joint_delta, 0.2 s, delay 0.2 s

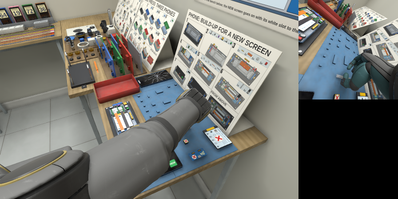R joints 47 56 67 97 -28 36 -46, 527 107 38, 1 -1 -100, 44 90 0, 5, tips 14 27 90, 15 52 92, 5 36 63. Torso joints 476. Base. Camera 302 -228 508, 26 70 -66, 92 -38 -5

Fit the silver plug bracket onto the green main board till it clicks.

R420647523284483720258499t500500500i500500500m500500500
